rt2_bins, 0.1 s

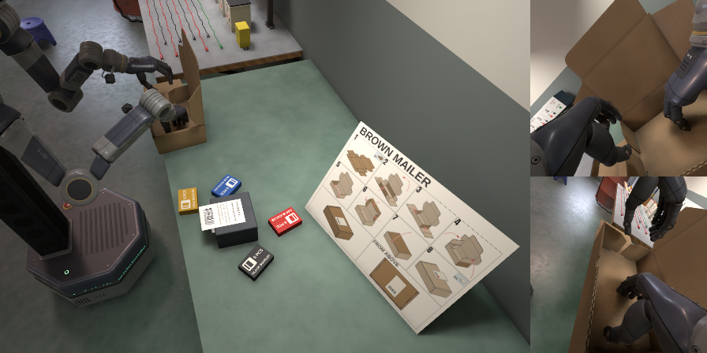R 506 -92 17, 1 0 -100, 35 94 0, 67, tips 15 8 124, 21 89 125, 4 90 125, -12 91 122, -28 91 108. L 509 53 112, 38 5 -92, -92 2 -38, 48, tips 15 -16 124, 21 -78 125, 4 -80 126, -12 -78 122, -27 -81 109. Base. Camera 517 -1041 838, 21 61 -77, 94 -33 0

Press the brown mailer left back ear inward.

0 128 128 128 128 128 128 67 128 128 128 128 128 128 128 128 128 128 128 128 128 128 128 121 135 128 126 126 113 129 128 128 128 128 128 128 128 128 128 128 128 128 128 128 128 128 128 128
